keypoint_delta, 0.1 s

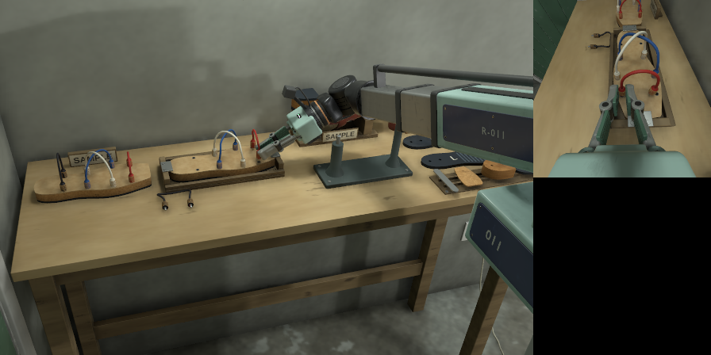R 8 651 1060, -83 52 -23, -26 0 96, 11. Camera 713, 1 57 82, 100 -2 0

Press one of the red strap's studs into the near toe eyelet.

R500504498500501506503501495
